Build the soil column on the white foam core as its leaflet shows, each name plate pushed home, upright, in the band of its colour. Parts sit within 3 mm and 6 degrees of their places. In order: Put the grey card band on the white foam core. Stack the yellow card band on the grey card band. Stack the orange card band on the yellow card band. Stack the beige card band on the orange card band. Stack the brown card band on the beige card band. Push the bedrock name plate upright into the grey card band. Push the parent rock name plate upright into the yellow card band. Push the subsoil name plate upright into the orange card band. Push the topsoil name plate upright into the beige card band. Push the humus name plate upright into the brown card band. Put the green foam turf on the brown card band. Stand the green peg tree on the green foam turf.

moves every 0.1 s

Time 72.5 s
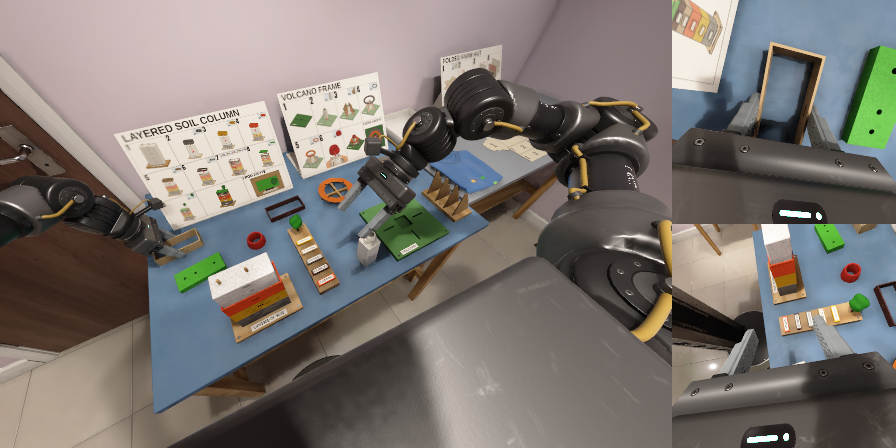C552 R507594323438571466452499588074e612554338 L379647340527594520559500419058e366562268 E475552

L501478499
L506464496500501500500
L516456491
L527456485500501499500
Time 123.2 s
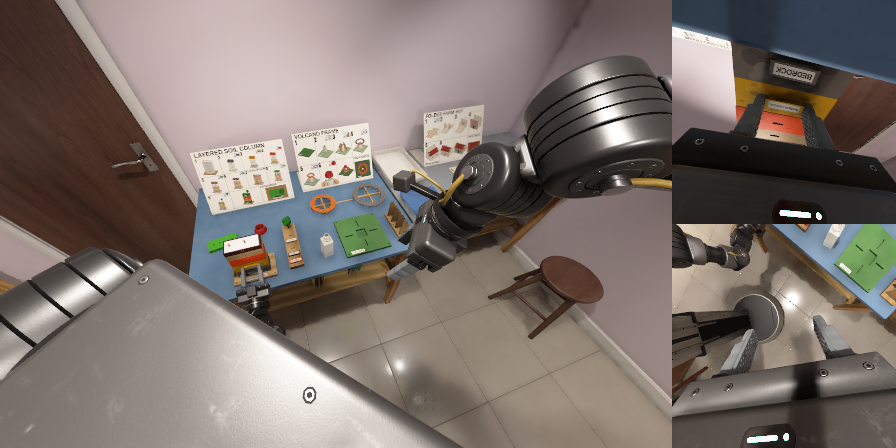C550 R528592305470594513539500592074e608522279 L418689355471479593405500470049e436646262 E528550

hold
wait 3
L500500500
hold
hold
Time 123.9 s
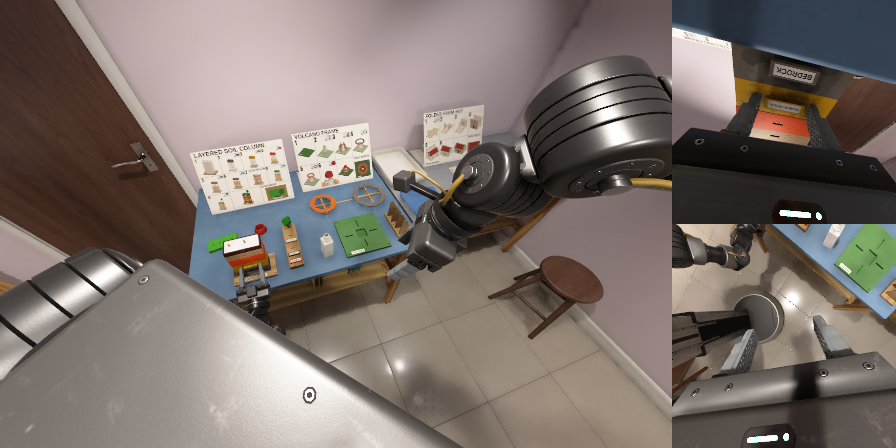C550 R528592305470594513539500592074e608522279 L418690355471479593405500470060e436646262 E528550

L503500490
L507500482
L511501486496496499500
L515500497492492497500
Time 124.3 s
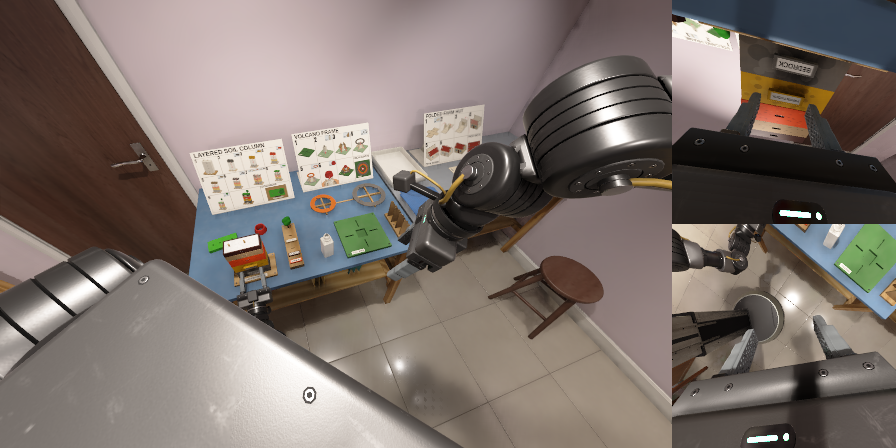C550 R528592305470594513539500592074e608522279 L420690351469482593405500468060e436646257 E528550

L519502503488489495500
L521503505487488494500
L522502506486489493500
L521501507486490492500e512501500
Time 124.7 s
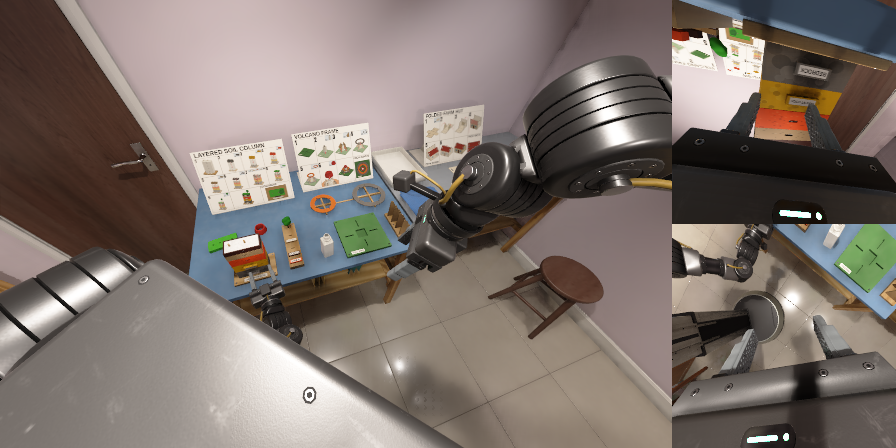C550 R528592305470594513539500592074e608522279 L428690352454501589411500454060e440646253 E528550

L521502507485491492500
L520502508485491491500
L520501508485493490500
L520501509485494490500
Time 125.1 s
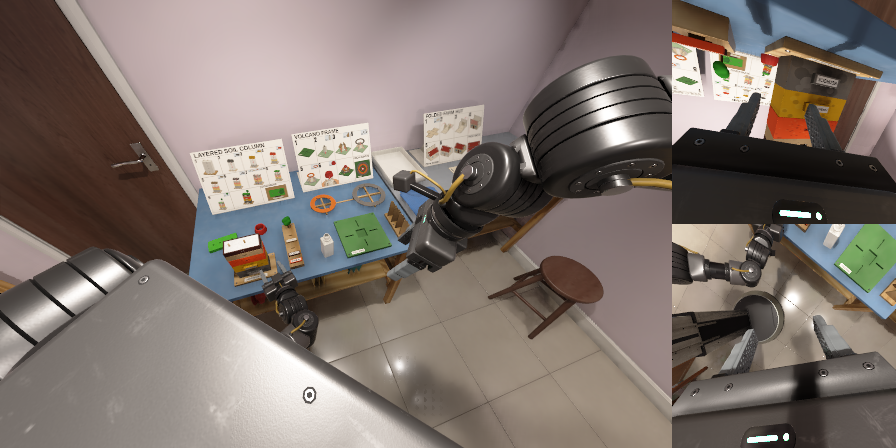C550 R528592305470594513539500592074e608522279 L437691356445526579418500443060e446646255 E528550

L519502510485496489500
L519502510485497489500
L517502510485499489500
L517502510485500488500
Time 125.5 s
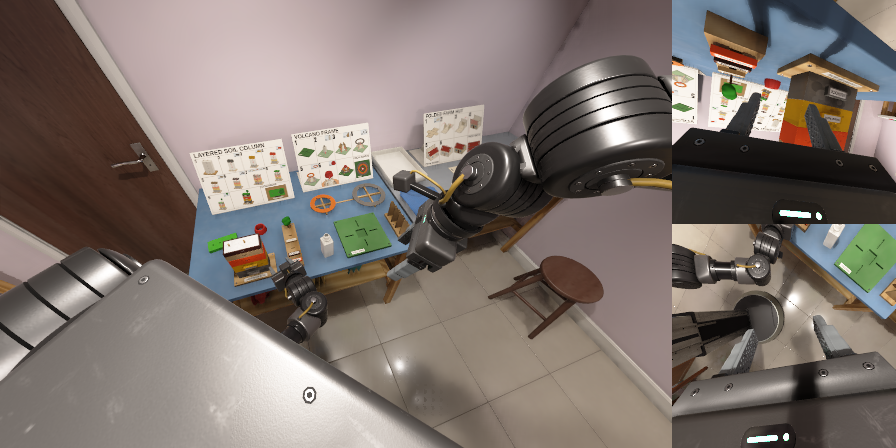C550 R528592305470594513539500592074e608522279 L444692360448550569420500440060e453646259 E528550

L515502511485502489500
L514502511485504489500
L512503510485506490500
L512503510485507490500
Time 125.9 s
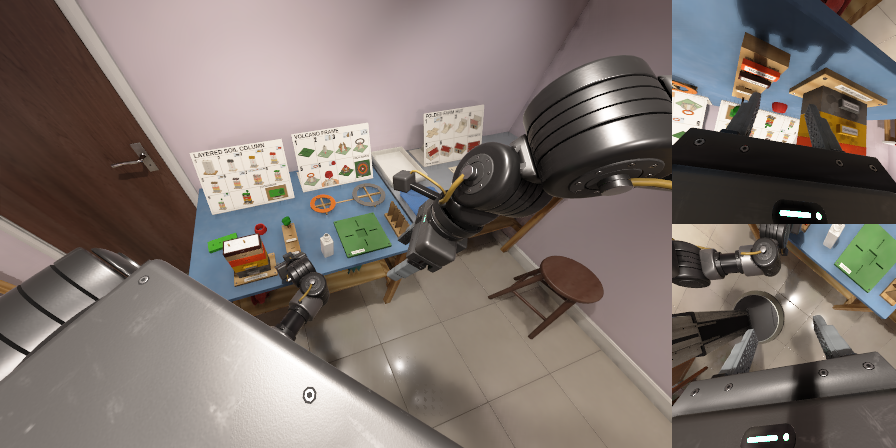C550 R528592305470594513539500592074e608522279 L450693364460571558417500444060e456646265 E528550

L511504509485508491500
L510504508485509491500
L509504508486510492500
L508504508486511493500
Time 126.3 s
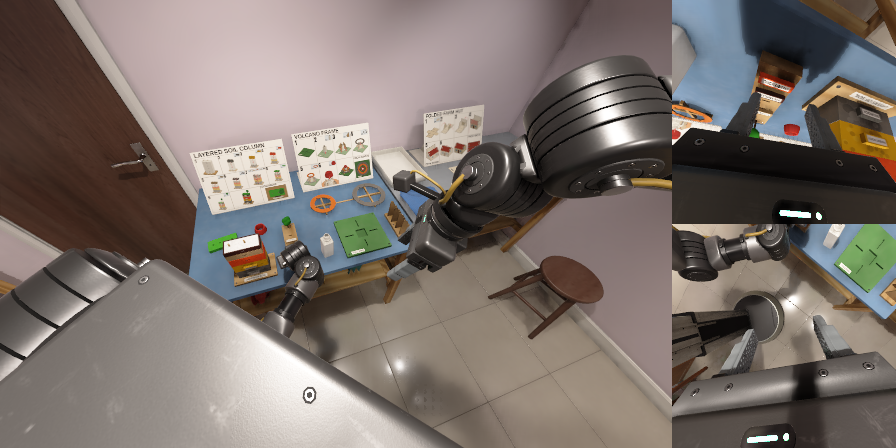C550 R528592305470594513539500592074e608522279 L455695368477586546411500455060e455645274 E528550

L507506507487512494500
L506509506488511495500
L504516504492507497500
L502520502496504498500
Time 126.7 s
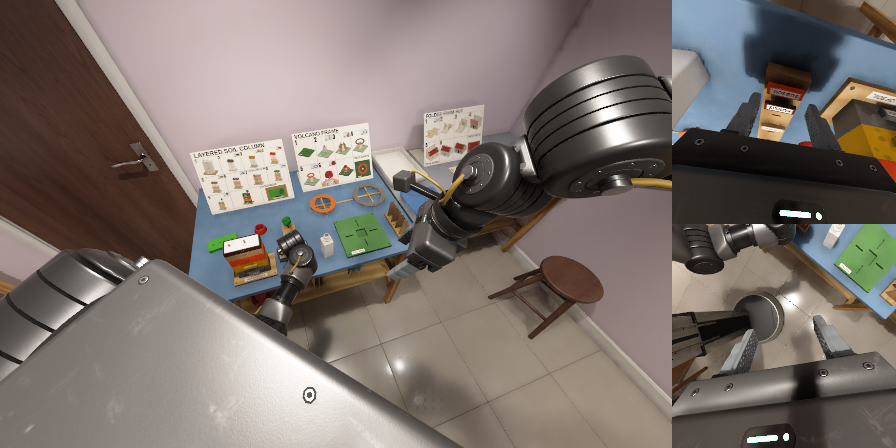C550 R528592305470594513539500592074e608522279 L457699370488593534405500468060e456644280 E528550

L501515499
hold
hold
hold
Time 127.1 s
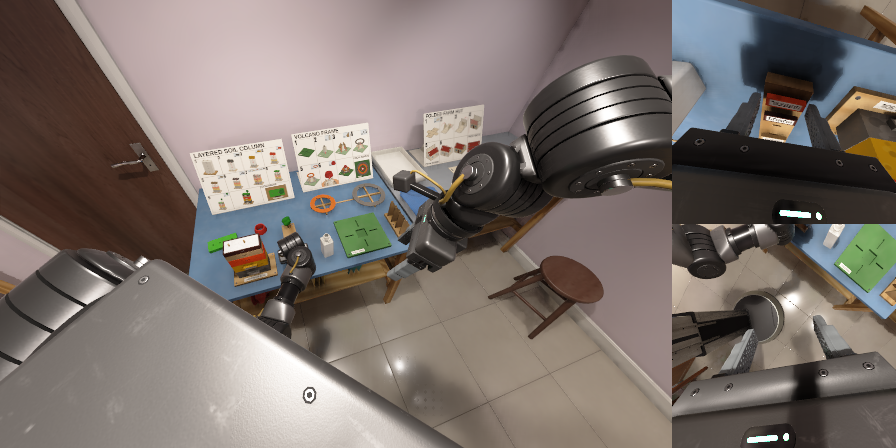C550 R528592305470594513539500592074e608522279 L457703370490594533405500470060e458644280 E528550

hold
L500500500500500500497
L500500500500500500496
hold
hold
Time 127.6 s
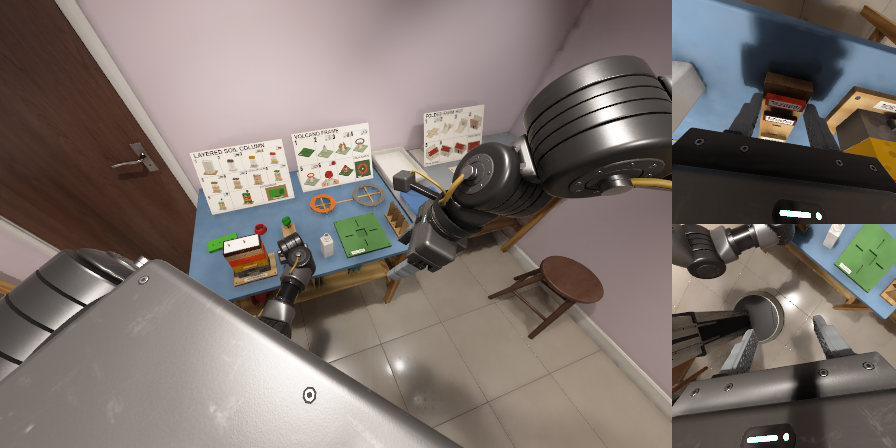C550 R528592305470594513539500592074e608522279 L457703370490594533405500470056e458644279 E528550

L500500500500500500497
hold
L500500500500500500497
hold
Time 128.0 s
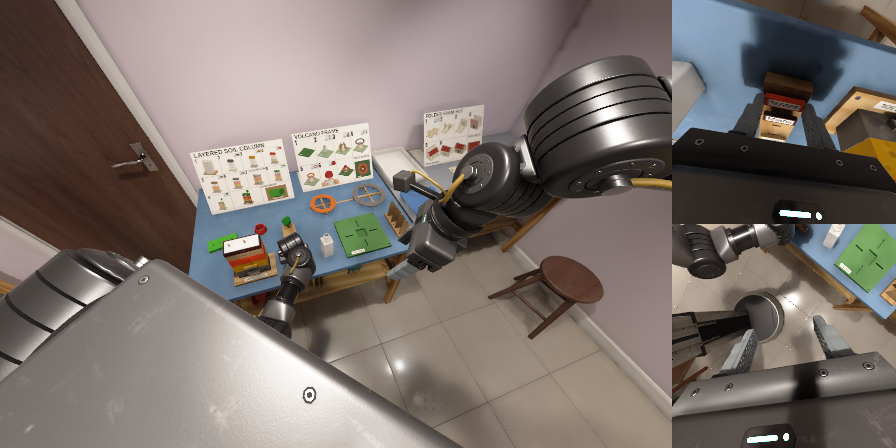C550 R528592305470594513539500592074e608522279 L457703370490594533405500470050e458644279 E528550

L500499500500500500497
hold
hold
L500500500500500500496
L500500500500500500509
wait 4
L500494500
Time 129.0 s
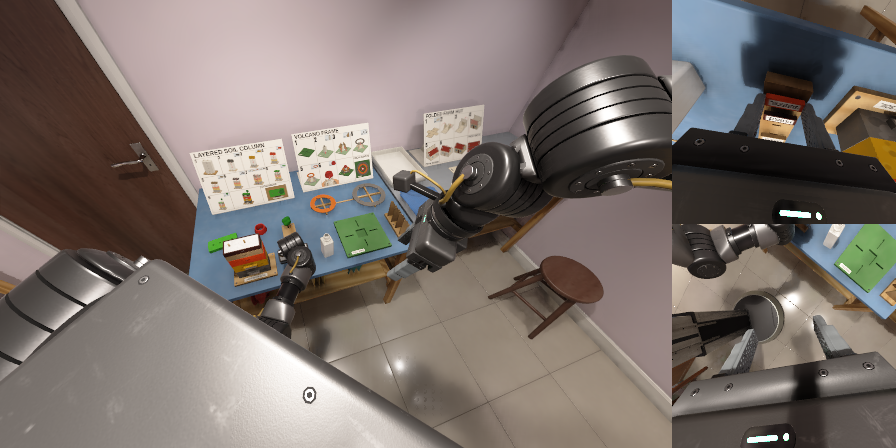C550 R528592305470594513539500592074e608522279 L457703370490594533405500470049e458644280 E528550

L500488500
L500481500
L500478499501500500500
L500482497505500502500
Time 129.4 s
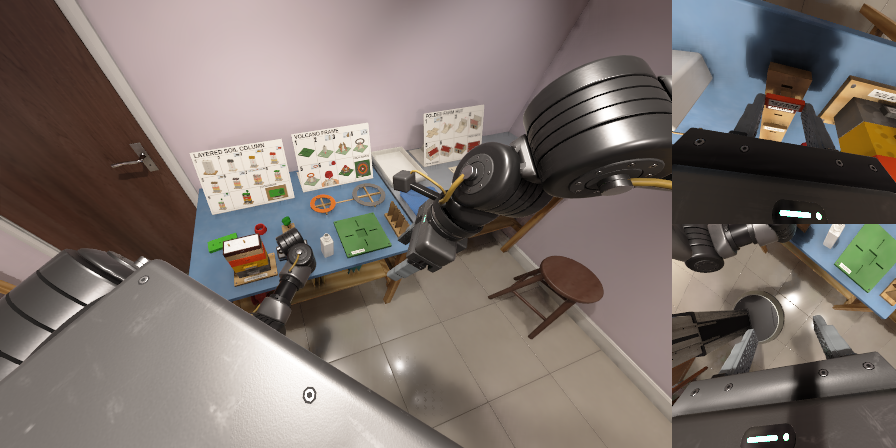C550 R528592305470594513539500592074e608522279 L457696370490594534405500470049e453645281 E528550

L500488494511500504500
L500491491515500505500
L499491489518500505500
L497491488519500506500
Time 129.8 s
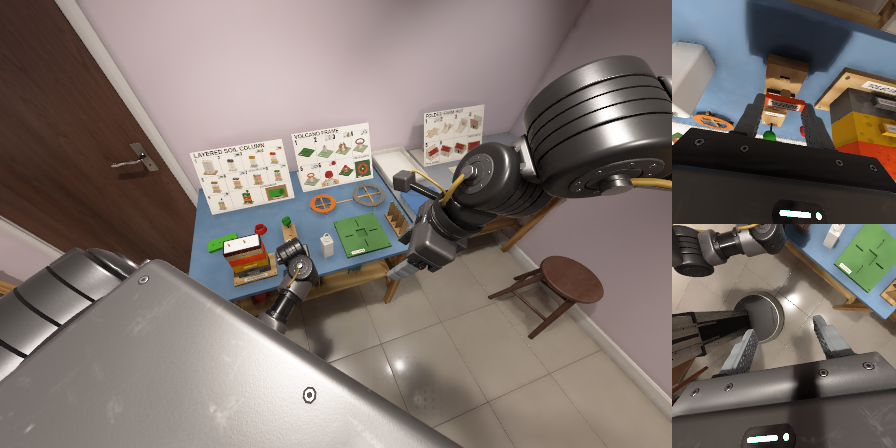C550 R528592305470594513539500592074e608522279 L457691367484585550405500470049e451646270 E528550

L496491488519500506500
L494492489519500506500
L493493489519500506500
L492493489519500506500
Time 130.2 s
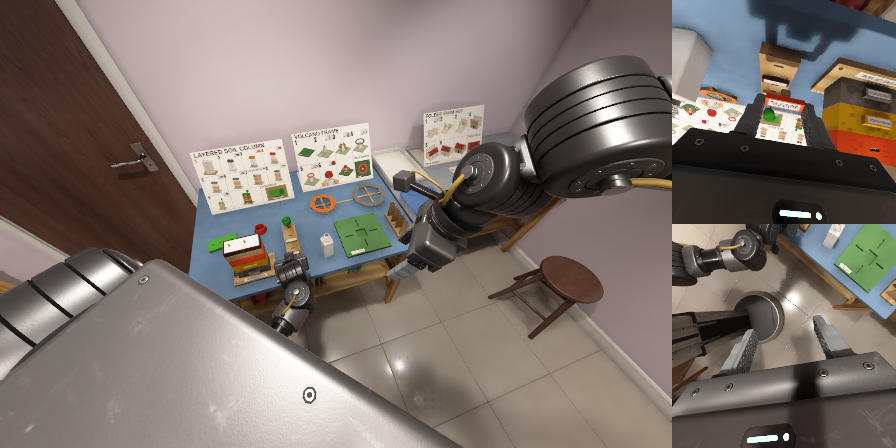C550 R528592305470594513539500592074e608522279 L455688362477567571405500470049e447646254 E528550

L491494488519501506500
L489494488519501506500
L487494489519500506500
L485494489519500505500
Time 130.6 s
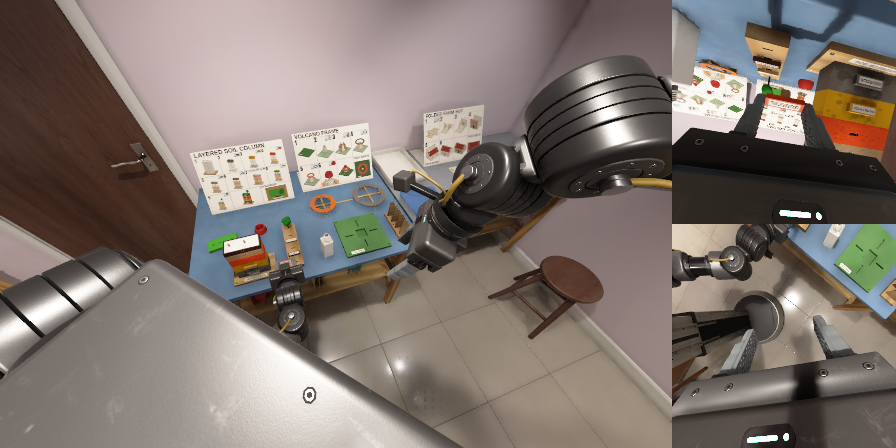C550 R528592305470594513539500592074e608522279 L450685358473544586405500470049e441644244 E528550

L483495489518500505500
L481495489518500506500
L480495490519500506500
L479495490519500506500
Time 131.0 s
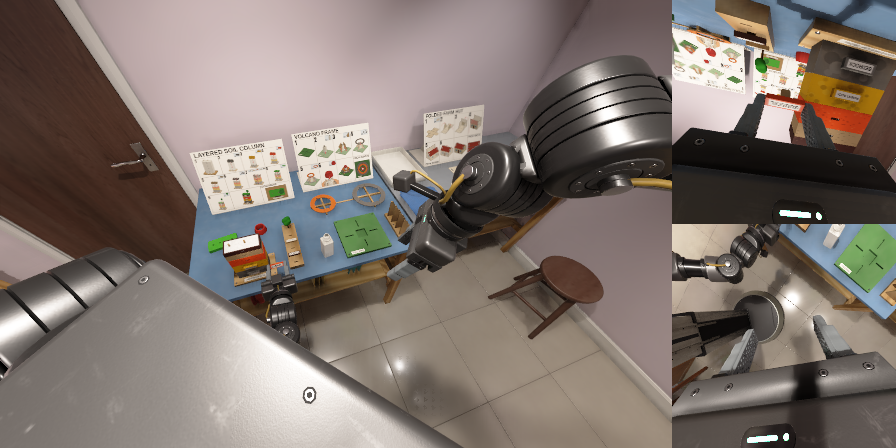C550 R528592305470594513539500592074e608522279 L444684354471522593405500470049e436643239 E528550

L476494491519500506500
L474494492518500506500
L473494493518500506500
L471494493518500506500
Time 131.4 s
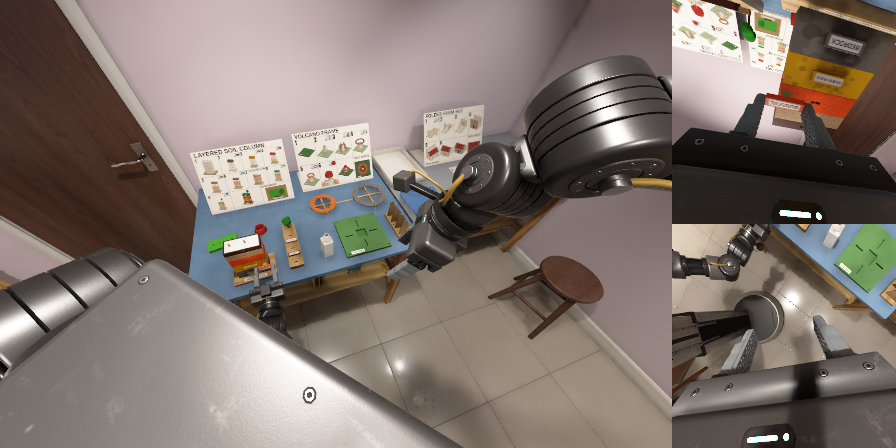C550 R528592305470594513539500592074e608522279 L433681350471491595404500470049e435643241 E528550

L470494493518500506500
L472494494516500505500
L478496496513500504500
L487497498
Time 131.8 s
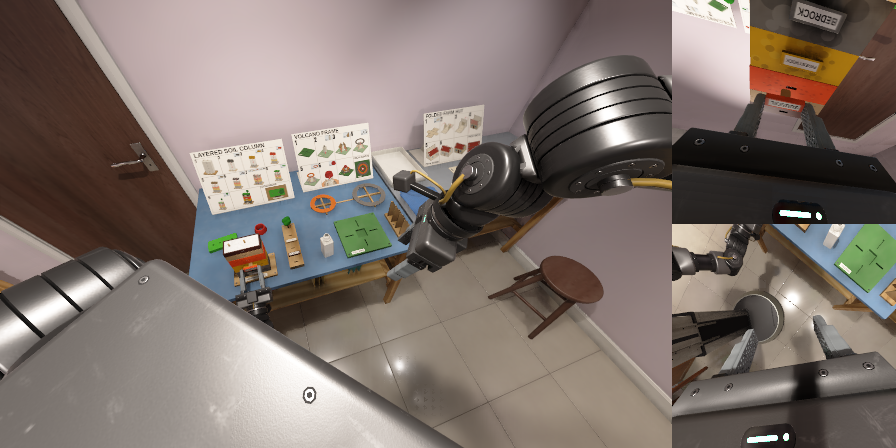C550 R528592305470594513539500592074e608522279 L421679347473468591404500471049e438645248 E528550

hold
hold
hold
hold
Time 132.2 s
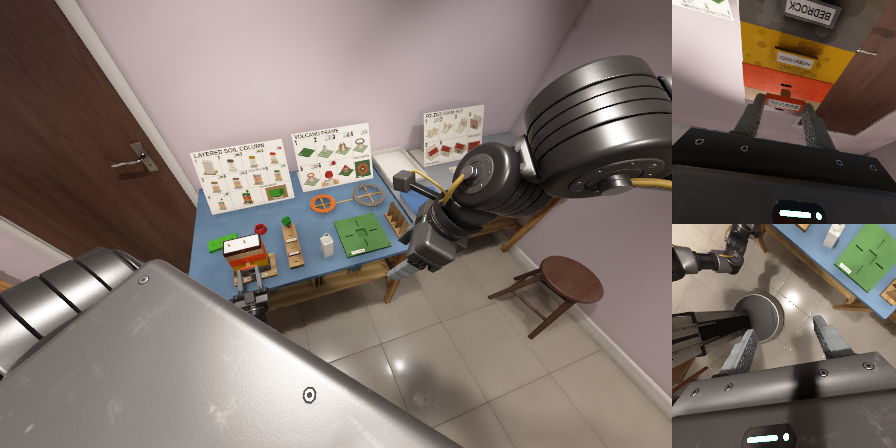C550 R528592305470594513539500592074e608522279 L420679347473466590404500471049e438645249 E528550

L499500503501500500500
L497500506
L497500509
L497500511
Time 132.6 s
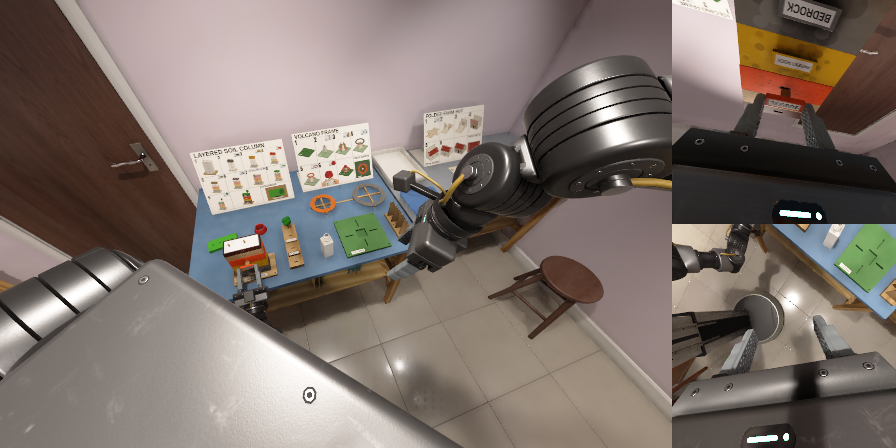C550 R528592305470594513539500592074e608522279 L419679349473465590404500471049e439646251 E528550

L496500515
L495500516
L496500512
hold
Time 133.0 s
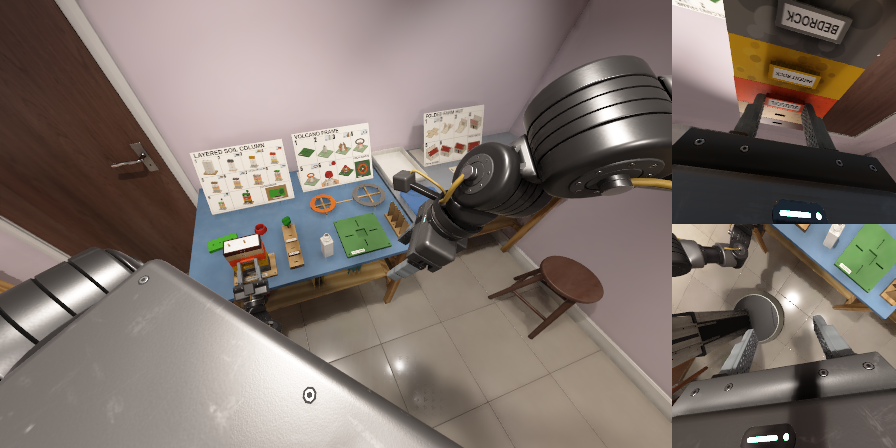C550 R528592305470594513539500592074e608522279 L418679355473465589404500471049e438646256 E528550

hold
hold
hold
hold
L500500500500500500511
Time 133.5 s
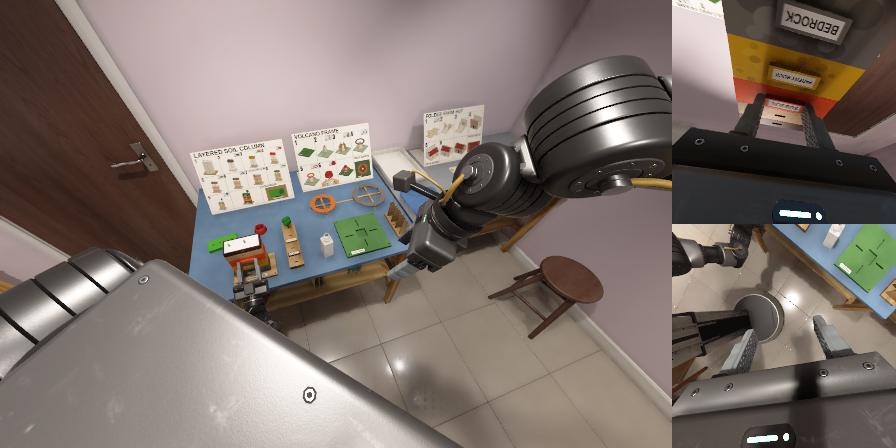C550 R528592305470594513539500592074e608522279 L418679355473465590404500471049e438646256 E528550

hold
hold
hold
hold
